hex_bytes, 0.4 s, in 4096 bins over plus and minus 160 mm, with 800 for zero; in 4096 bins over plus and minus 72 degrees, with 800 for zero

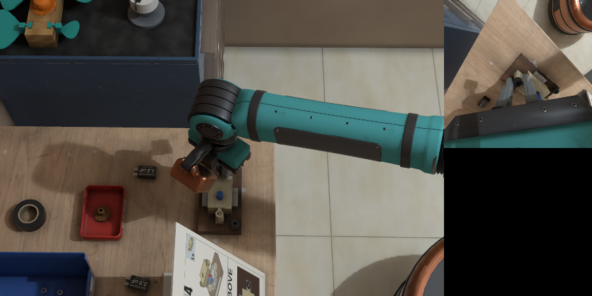R -26 1297 631, 1 100 0, 79 0 -61, 22. Camera 1363, -2 89 46, 100 2 0

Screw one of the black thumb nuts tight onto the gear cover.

8037FE7F98078022BACD3
